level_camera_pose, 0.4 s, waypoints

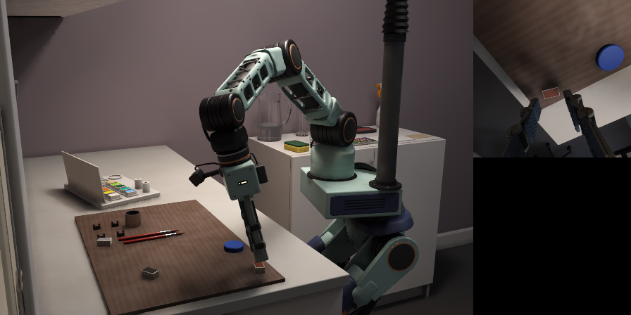R 39 419 963, 24 97 3, -14 0 99, 43. Base. Camera 482, 0 24 97, 100 1 0
R510605491524597503486500599043 B500500500

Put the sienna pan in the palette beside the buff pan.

R510610491
